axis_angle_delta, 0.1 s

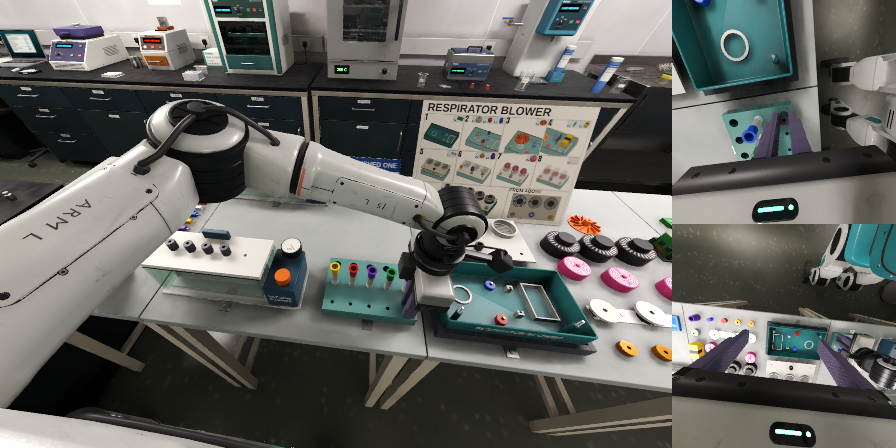R 320 -380 367, 0 0 -100, 0 100 0, 128. L 390 -101 48, 0 1 -100, -100 -2 0, 17. Base. Head 9 46. Camera 150 13 516, 69 11 -71, 16 -99 0

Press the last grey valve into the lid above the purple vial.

right position: 0.0 0.0 0.0
left position: 0.0 0.1 1.3; gripper: 1.0
base: 0.0 0.0 0.0
head: 0.1 0.0
